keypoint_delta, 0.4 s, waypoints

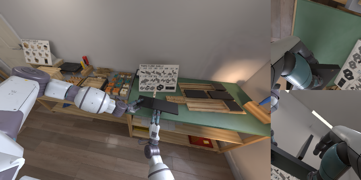R 154 625 358, 28 -1 96, -1 -100 -1, 50, tips 21 22 154, 30 93 154, 6 93 155. L 54 631 486, 80 1 60, 0 -100 1, 10, tips 21 -37 154, 30 -67 154, 6 -68 153. Base. Camera 755, 0 71 71, 100 0 0

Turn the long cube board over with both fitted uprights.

R503501509499507500499498501t500499499 L500500500500510499500490499t501483495i499511496m501507497 B500500500
